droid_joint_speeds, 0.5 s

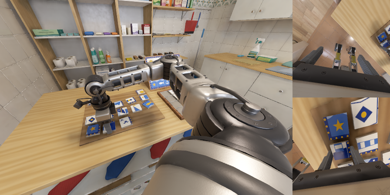R joints 92 50 -97 112 -91 84 5, 410 -191 24, 0 0 -100, 84 -54 0, 54. L joints 128 39 -99 105 -58 98 -115, 376 145 246, 0 0 -100, 0 -100 0, 110. Torso joints 383. Base. Head -52 36. Camera 94 -69 392, 50 -64 -58, -78 -62 0

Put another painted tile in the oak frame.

[0.10, 0.19, 0.07, 0.10, 0.10, 0.12, 0.04, 0.59, 0.00, 0.00, 0.00, 0.00, 0.00, 0.00, 0.00, 0.00, 0.000, 0.000, 0.000, 0.000, 0.00, 0.00]
